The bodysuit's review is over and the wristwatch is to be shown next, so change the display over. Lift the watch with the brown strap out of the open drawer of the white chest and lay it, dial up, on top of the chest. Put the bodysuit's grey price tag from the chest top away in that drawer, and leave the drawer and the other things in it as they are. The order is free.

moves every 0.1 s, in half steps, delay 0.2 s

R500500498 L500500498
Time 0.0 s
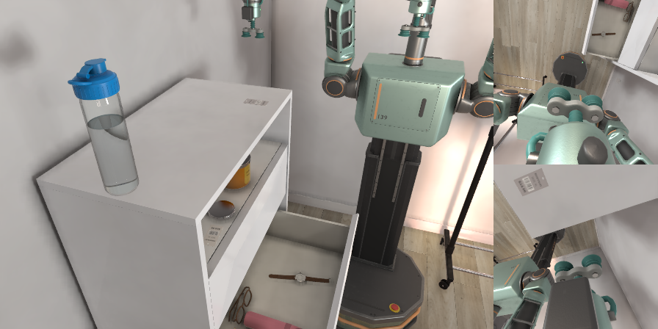C533 R502576558501600500409501542040e570540573 L611566511499600500409499541040e683542514

hold
R498502500502500500500
R492506501506500499500e498500498
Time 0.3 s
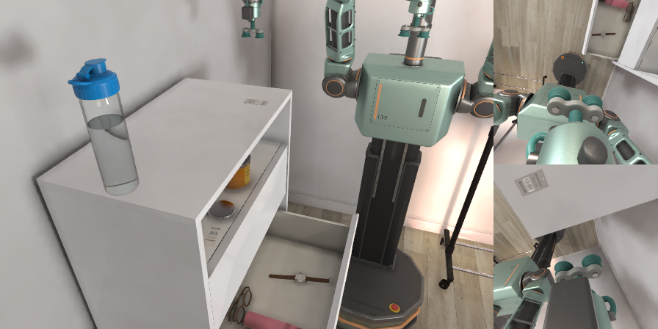C533 R502576558501600500409501542040e570540573 L610566511499600500409499541040e683542514

R488512498508500499500e498500500
R483516494510498499500e498500500
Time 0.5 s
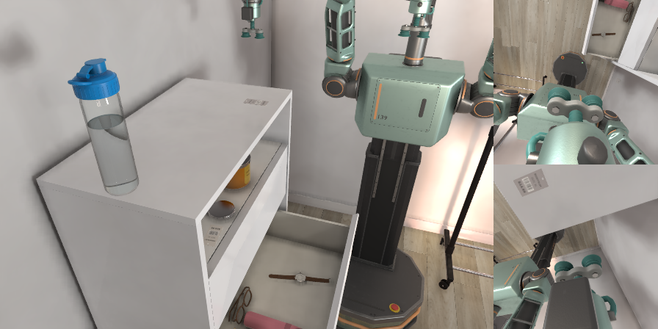C533 R501577558501600501409500542040e570540573 L611566511499600500409499541040e683542514

R478520489512498500500e497500496
R473524484514498502500e497500496
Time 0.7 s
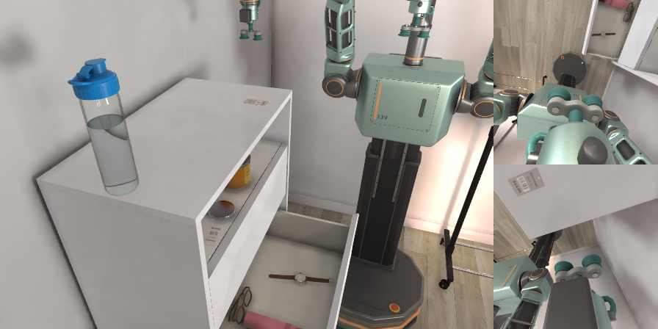C533 R500578558502600505409500541040e570540573 L611566511499600500409499541040e683542514

R472528476513498504500e498500498
R473532468511498504500e496500499
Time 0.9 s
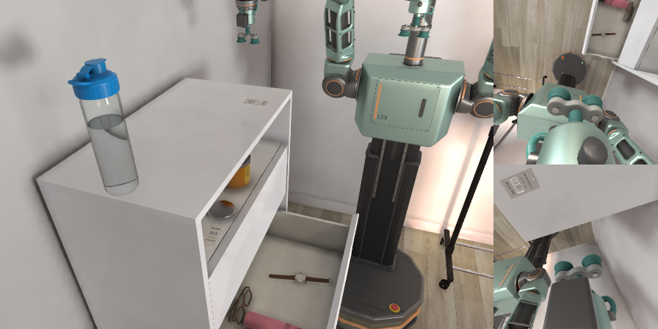C533 R497581556502599510409498540040e569540572 L610566511499600500409499541040e683542514

R475536457507496507500e496500499
R480540448501494508500e496502501
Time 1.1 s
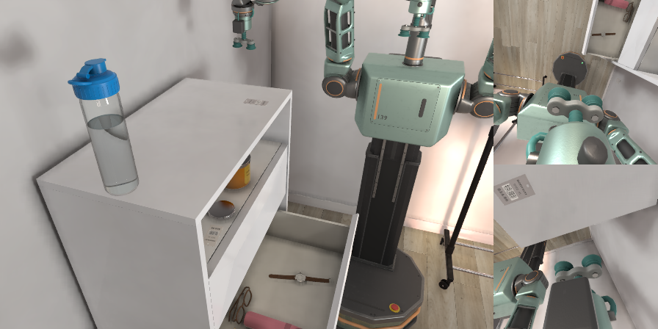C533 R494584553501599515408495539040e569541571 L610566511499600500409499541040e683542514

R487544439497496508500e496502501
R498544434493496507500e496500499
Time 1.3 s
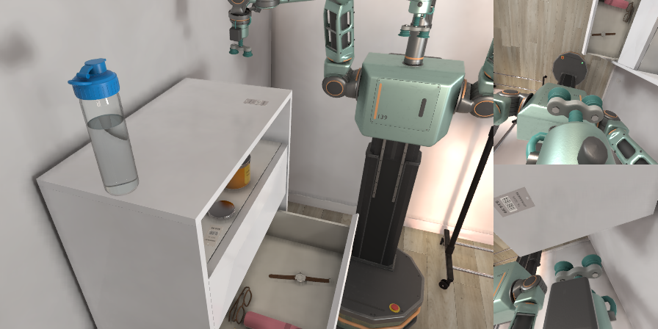C533 R491589548498598518408491538040e568541570 L610566511499600500409499541040e683542514

R510544430488496504500e496500501
R520542432486496500500e496502501
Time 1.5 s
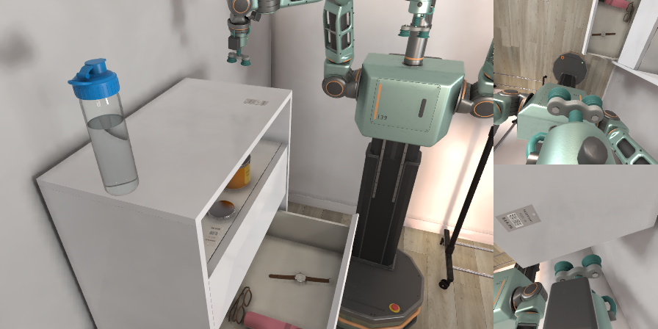C533 R490594542495598517407489536040e568541570 L610566511499600500409499541040e683542514

R527536437486498498500e496500501
R532530445485500496500e496500503
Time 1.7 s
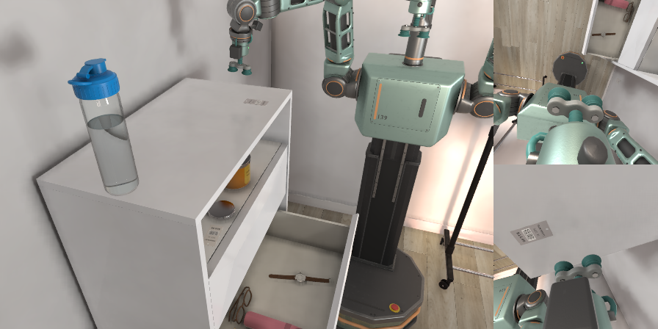C533 R491599534494599513407490535040e567541569 L610566511499600500409499541040e683542514

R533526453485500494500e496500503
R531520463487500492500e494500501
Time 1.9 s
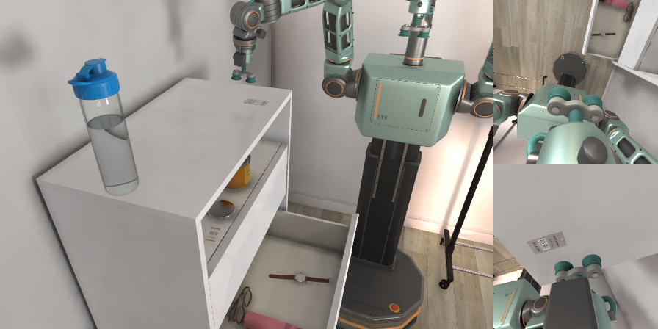C533 R495602528495599509407492535040e567542569 L610566511499600500409499541040e683542514

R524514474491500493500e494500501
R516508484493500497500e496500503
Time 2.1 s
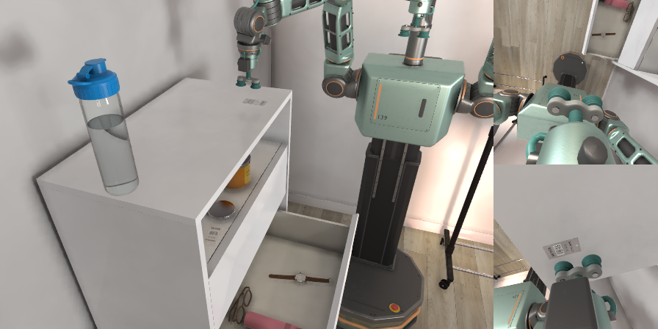C533 R498605523497600504407496536040e567542569 L611566511499600500409499541040e683542514

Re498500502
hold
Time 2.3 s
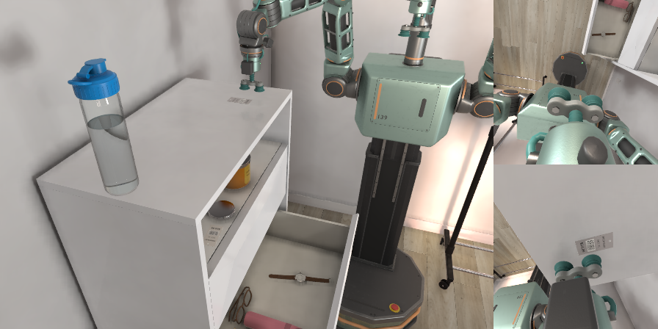C533 R501607520499600501407499536040e566542568 L610566511499600500409499541040e683542514

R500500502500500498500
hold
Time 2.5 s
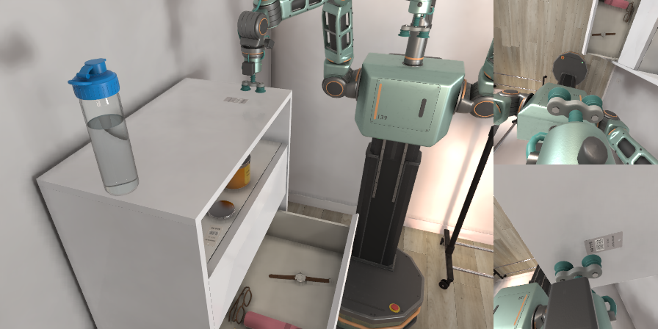C533 R501607520499600500407499536040e566542569 L610566511499600500409499541040e683542514

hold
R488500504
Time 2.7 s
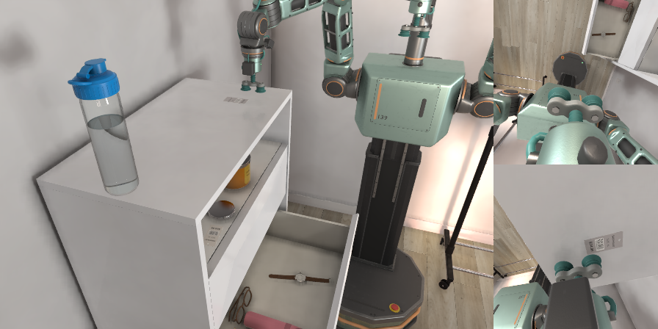C533 R501607520500600500407500536040e566542569 L611566511499600500409499541040e683542514

R475502508
R456508515
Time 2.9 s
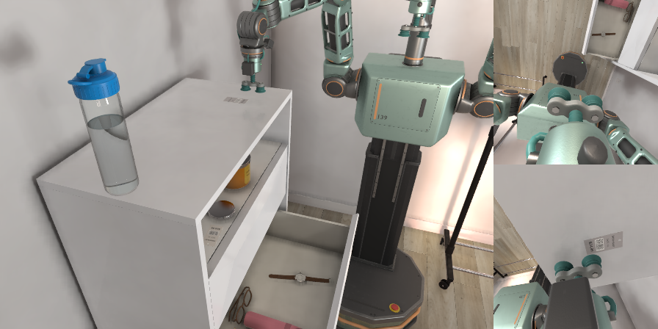C533 R501607520500600500407500536040e566542569 L610566511499600500409499541040e683542514

R438512519500500500460
R438522519
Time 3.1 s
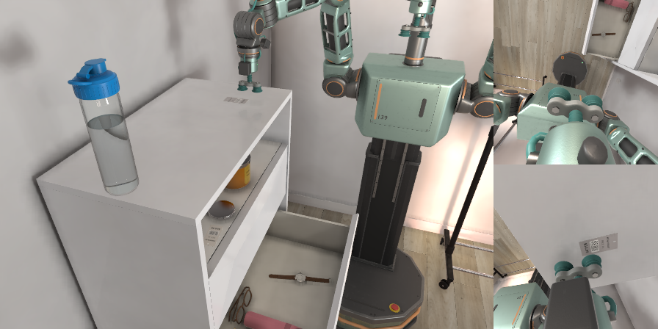C533 R497607521500600500407500536040e564542569 L611566511499600500409499541040e683542514

R452536515
R475536508500500502500
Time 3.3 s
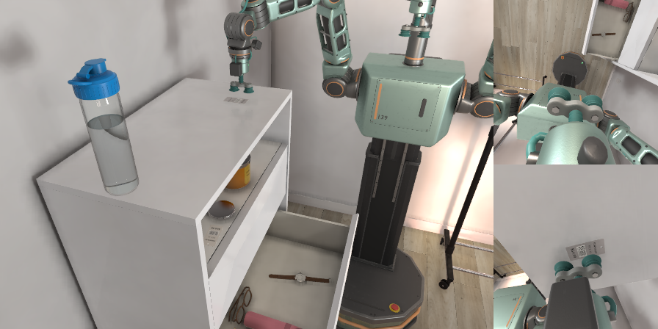C533 R490609523501600500407501536040e559544568 L611566511499600500409499541040e683542514

R494528503
R504520499
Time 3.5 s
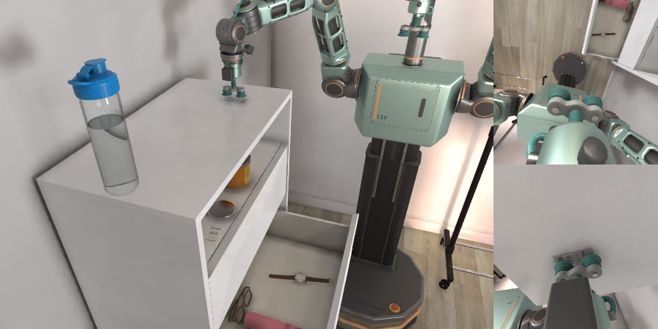C533 R485613525501600500407501536000e555545566 L610566511499600500409499541040e683542514

R504516499
R500510500
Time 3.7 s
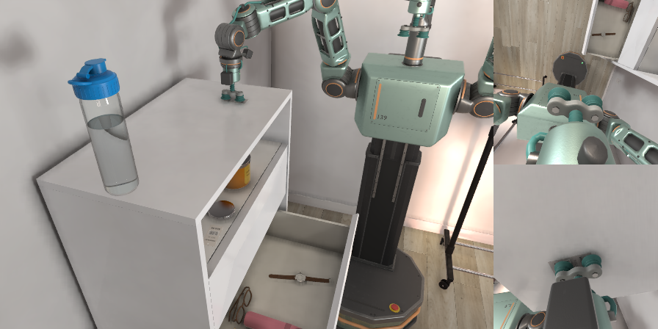C533 R485616525500600500407500536000e555546565 L610566511499600500409499541040e683542514

hold
hold
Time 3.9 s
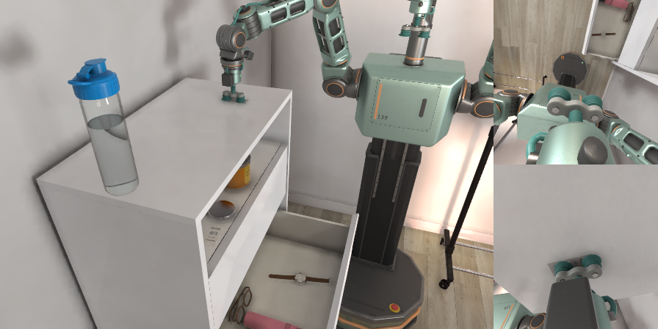C533 R486617525500600500407500536000e555546565 L611566511499600500409499541040e683542514

hold
R498500500
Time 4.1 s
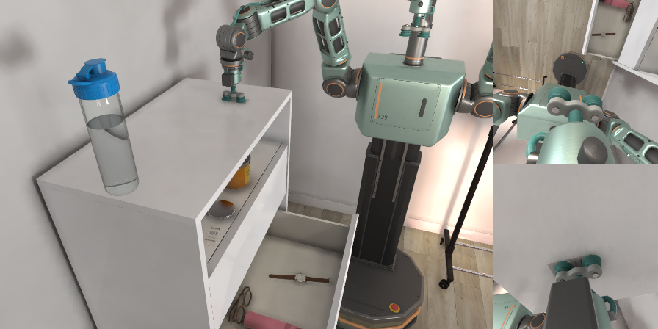C533 R486617525500600500407500536000e554546564 L611566511499600500409499541040e683542514

R498488500
R504472499
R514460496
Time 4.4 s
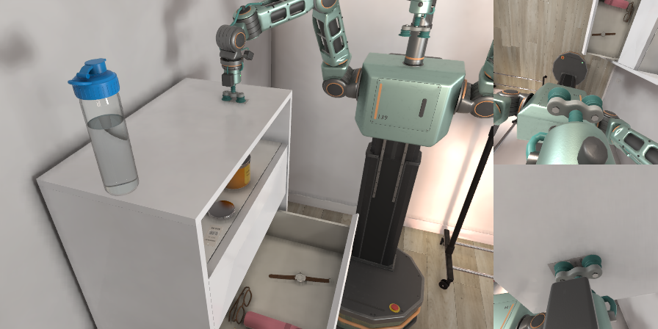C533 R485617525500600500407500536000e554546565 L611566511499600500409499541040e683542514

R519464495
R518474495
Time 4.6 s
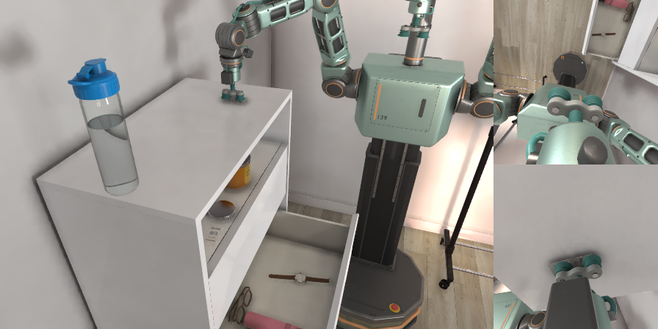C533 R485614525500600500407500536000e555546566 L610566511499600500409499541040e683542514

R510488497
hold
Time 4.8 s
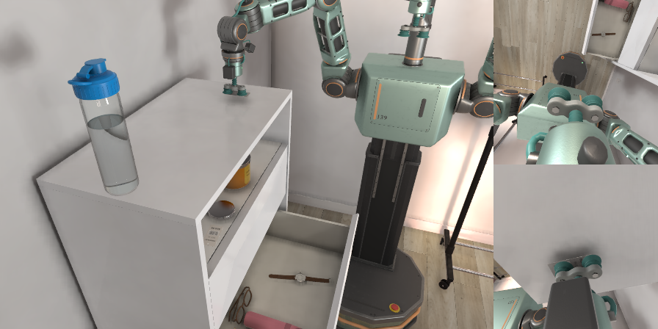C533 R487610524500600500407500536000e557545567 L610566511499600500409499541040e683542514

hold
R498500500
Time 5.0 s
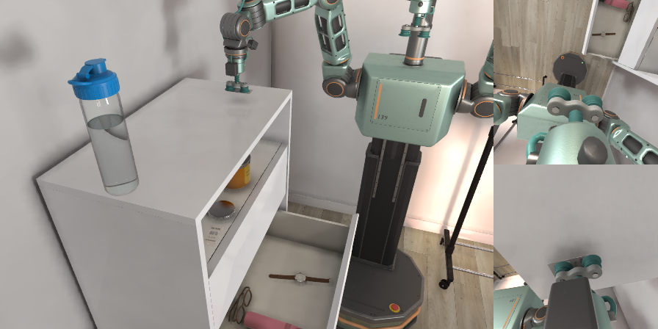C533 R489608524500600500407500536000e557544567 L611566511499600500409499541040e683542514

R504498497
R519498489
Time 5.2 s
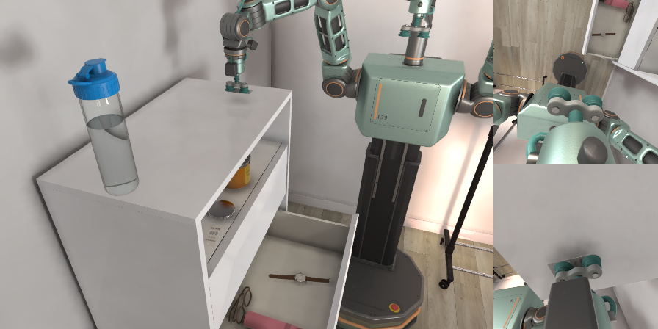C533 R488608524500600500407500536000e557544567 L610566511499600500409499541040e683542514

R537498476
R559496461
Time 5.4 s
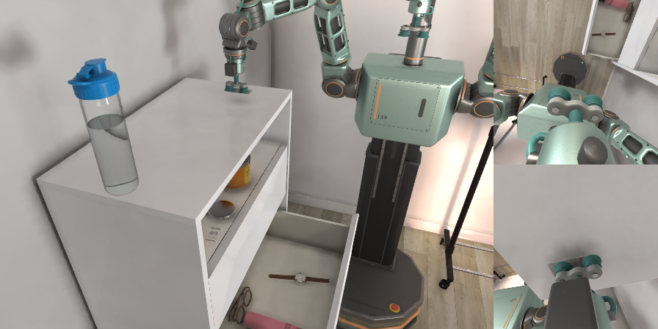C533 R488608523500600500407500536000e557544567 L610566511499600500409499541040e683542514

R576496450
R585496445
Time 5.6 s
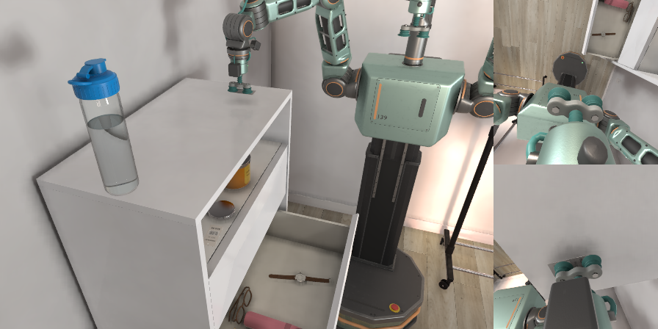C533 R492608521500600500407500536000e560544567 L610566511499600500409499541040e683542514

R591496442
R590496440
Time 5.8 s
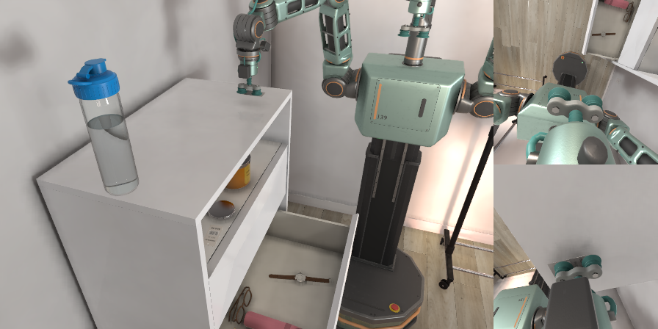C533 R500608516500600500407500536000e564543567 L610566511499600500409499541040e683542514

R588500440
R588508440
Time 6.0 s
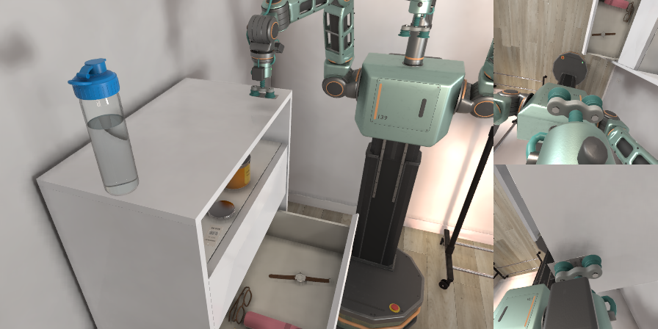C533 R510607509499600500407499536000e569542566 L611566511499600500409499541040e683542514

R586516439
R580532440
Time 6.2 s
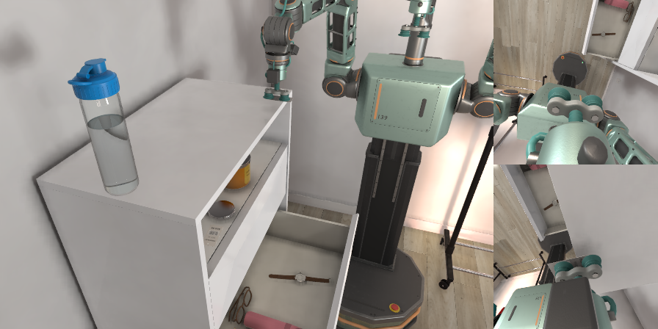C533 R520607503499600500407499536000e572542565 L611566511499600500409499541040e683542514

R572552441
R555572447
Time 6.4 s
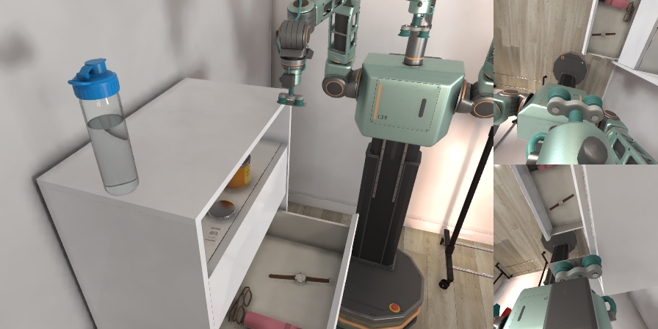C533 R530609496499600501407499536000e574542564 L610566511499600500409499541040e683542514

R540584454
R525596462
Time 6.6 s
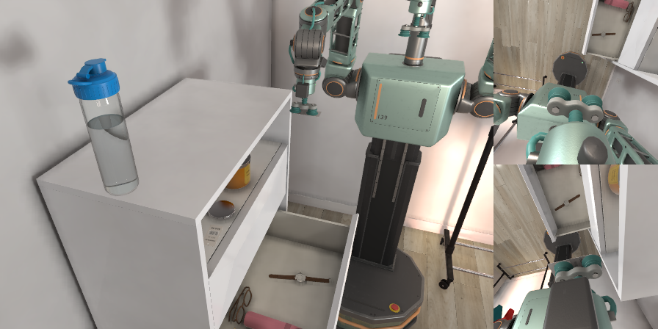C533 R538614489499600501407499536000e576543560 L611566511499600500409499541040e683542514

R512602472
R501604478
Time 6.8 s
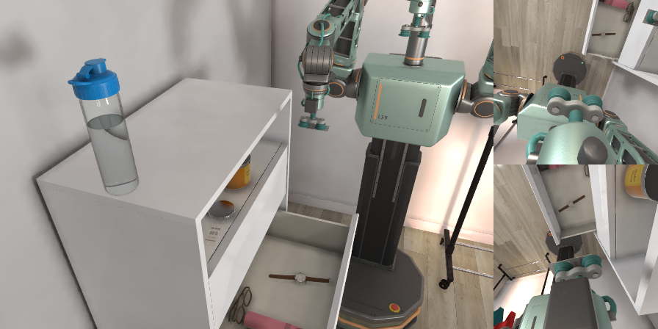C533 R543624484500600501407499536000e576546554 L611566511499600500409499541040e683542514

R495604482
R493606483
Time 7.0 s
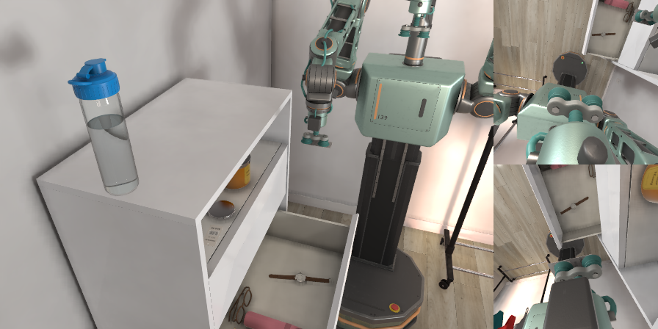C533 R544635481500600501407500536000e576549548 L611566511499600500409499541040e683542514

R491606483e487548439
R491606483e485552440
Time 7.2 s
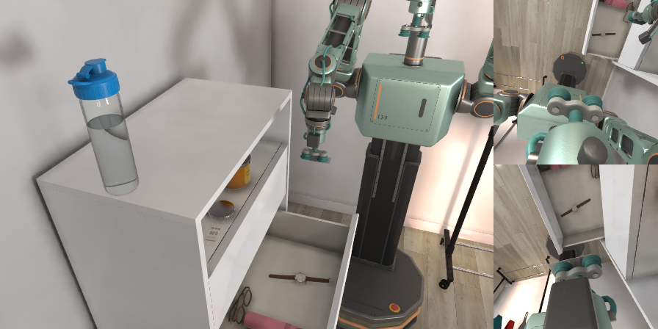C533 R544647479500600501407500536000e574553542 L611566511499600500409499541040e683542514

R493606483e481556442
R493606483e480562444
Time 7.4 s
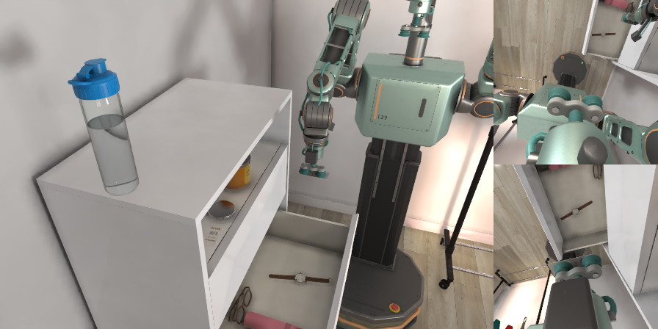C533 R543658477500600501407500536000e573558535 L611566511499600500409499541040e683542514

R493606483498500500500e480568446
R493604483e481570450
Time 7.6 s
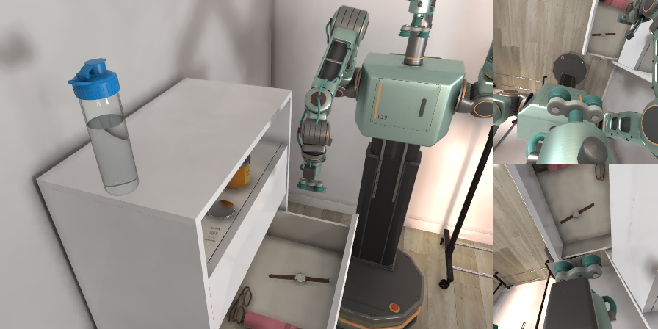C533 R542670475500600501407500536000e570564528 L611566511499600500409499541040e683542514

R494606485e479574453
R493604483e479578457
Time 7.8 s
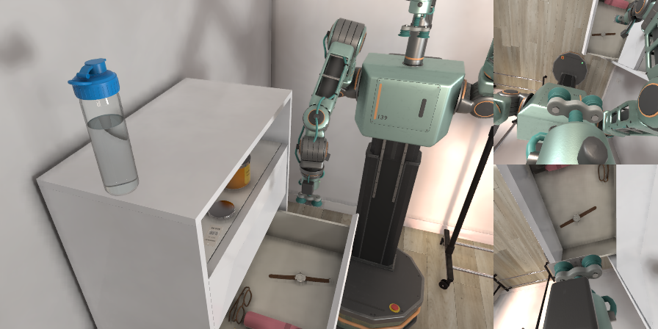C533 R541682473500600500407500536000e568572522 L611566511499600500409499541040e683542514

R493604483e480584459
R494606485e480590462
